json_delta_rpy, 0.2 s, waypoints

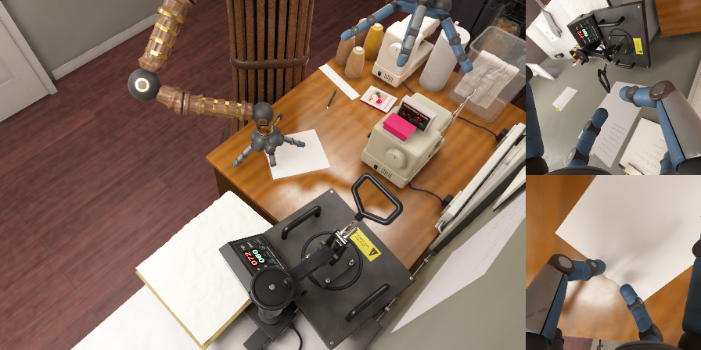R 429 -35 792, -2 11 -99, 98 20 0, 39, tips 0 -29 179, 145 0 159, 0 29 179, -145 0 158. L 650 256 1501, 67 -32 -67, -60 29 -74, 32, tips 0 26 179, 146 0 157, 0 -26 179, -144 0 160. Camera 1351 -124 2146, -52 3 -85, 7 100 0

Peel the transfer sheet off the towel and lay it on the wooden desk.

{"right": {"position": {"x": 0.0, "y": -0.5, "z": 2.7}, "thumb": {"thumb_x": 0.0, "thumb_y": -0.1, "thumb_z": 0.0}, "index": {"index_x": 0.9, "index_y": 0.0, "index_z": -0.8}, "middle": {"middle_x": -0.1, "middle_y": 0.3, "middle_z": -0.1}, "ring": {"ring_x": -0.6, "ring_y": 0.0, "ring_z": -0.6}}, "left": {"position": {"x": -0.1, "y": -0.1, "z": 0.1}, "rotation": {"roll": 0.1, "pitch": 0.0, "yaw": 0.0}, "grip": 0.17, "thumb": {"thumb_x": 0.0, "thumb_y": 0.5, "thumb_z": 0.0}, "index": {"index_x": -0.6, "index_y": 0.0, "index_z": 0.5}, "middle": {"middle_x": 0.1, "middle_y": 0.1, "middle_z": 0.0}, "ring": {"ring_x": -3.0, "ring_y": 0.0, "ring_z": -2.9}}}
